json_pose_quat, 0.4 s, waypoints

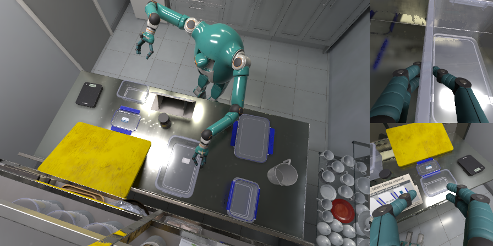R 469 -273 1222, 73 13 -68, 17 -99 0, 59, tips 0 -39 145, 12 38 147, -12 38 147. L 698 492 948, 64 32 -70, 50 -87 6, 0, tips 0 8 145, 12 -6 146, -12 -6 147. Base. Camera 859 598 2246, -22 -28 -93, -72 69 -4
{"right": {"position": [0.469, -0.273, 1.222], "rotation": [0.035, -0.912, -0.079, -0.401], "gripper": 0.059, "thumb": [0.000, -0.039, 0.145], "index": [0.012, 0.038, 0.147], "middle": [-0.012, 0.038, 0.147]}, "left": {"position": [0.698, 0.492, 0.948], "rotation": [0.072, -0.887, -0.249, -0.383], "gripper": 0.000, "thumb": [0.000, 0.008, 0.145], "index": [0.012, -0.006, 0.146], "middle": [-0.012, -0.006, 0.147]}, "base": [0.000, 0.000, 0.000]}

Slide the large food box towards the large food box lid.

{"right": {"position": [0.469, -0.273, 1.221], "rotation": [0.035, -0.912, -0.078, -0.401], "gripper": 0.060, "thumb": [0.000, -0.038, 0.145], "middle": [-0.012, 0.037, 0.147]}, "left": {"position": [0.650, 0.566, 0.947], "rotation": [0.072, -0.886, -0.250, -0.383], "thumb": [0.000, -0.015, 0.132], "index": [0.012, 0.010, 0.137], "middle": [-0.012, 0.013, 0.137]}}
